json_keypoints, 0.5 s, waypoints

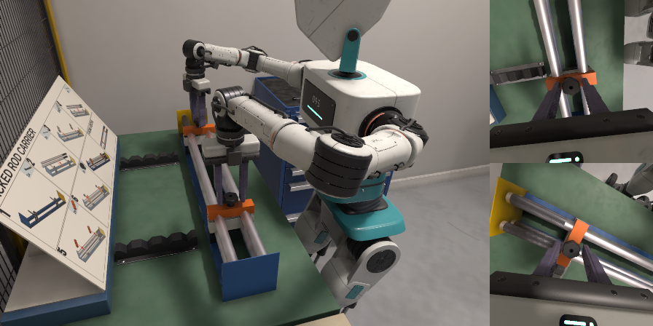R 440 -366 151, -1 0 -100, -35 94 0, 49. L 413 134 151, 0 0 -100, -100 -3 0, 47. Base. Camera 544 814 670, -20 -83 -51, -97 23 2
{"right": {"points": [441.1, -366.2, 271.3, 452.3, -398.2, 151.2, 428.3, -333.8, 151.4]}, "left": {"points": [413.8, 133.8, 271.0, 379.9, 132.6, 151.1, 446.9, 134.7, 150.9]}, "base": [0.0, 0.0, 0.000]}

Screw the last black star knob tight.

{"right": {"points": [440.9, -366.5, 271.2, 441.6, -376.2, 151.2, 438.8, -356.1, 151.3]}, "left": {"points": [413.3, 134.3, 271.0, 389.6, 138.5, 151.0, 436.7, 129.6, 151.0]}}
